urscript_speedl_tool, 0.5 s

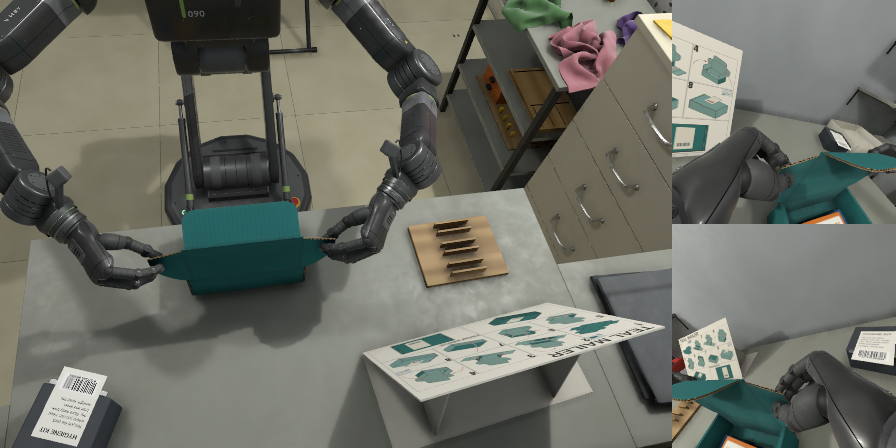R -238 829 400, 87 47 16, 17 2 -99, 6, tips 15 35 124, 21 58 125, 4 53 125, -12 52 122, -27 56 109. L 59 830 455, -87 47 -14, -15 1 99, 0, tips 15 -41 124, 20 -55 125, 4 -54 125, -13 -52 121, -28 -51 109. Base. Camera 1800, 8 86 51, 100 -9 0

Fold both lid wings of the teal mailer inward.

speedl(in_tool([-0.004, -0.015, 0.003, -0.25, 0.00, 0.13]), a=5) # right
rq_move(255) # right
set_thumb([0.001, 0.005, -0.001]) # right
set_index([0.000, -0.006, 0.000]) # right
set_middle([0.000, -0.003, -0.001]) # right
set_ring([0.000, 0.000, 0.000]) # right
set_little([0.000, -0.007, 0.000]) # right
speedl(in_tool([0.001, 0.009, 0.000, 0.28, -0.01, -0.19]), a=5) # left
rq_move(255) # left
set_thumb([0.000, 0.000, 0.000]) # left
set_index([0.000, 0.000, 0.000]) # left
set_middle([0.000, 0.000, 0.000]) # left
set_ring([0.002, 0.002, -0.002]) # left
set_little([0.000, 0.000, 0.000]) # left
set_base([0.000, 0.000, 0.000])
